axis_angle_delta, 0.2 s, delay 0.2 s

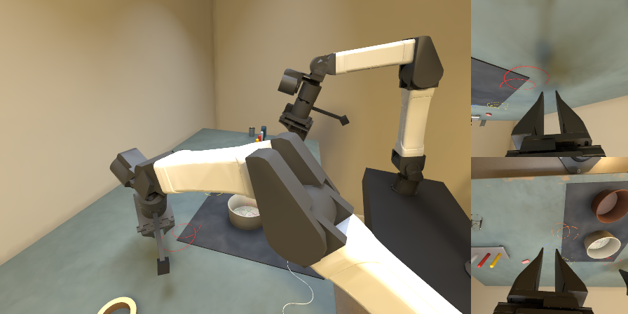R 398 -226 986, 28 1 -96, -3 100 1, 23. L 649 199 847, 47 -37 -80, 60 80 -1, 22. Camera 292 489 1260, 40 -81 -42, -90 -44 1

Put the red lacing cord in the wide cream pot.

right position: 0.0 0.0 0.0; rotation: -0.50 0.74 -0.45 0.1
left position: 0.5 -0.3 -2.6; rotation: 0.27 0.27 0.92 3.7
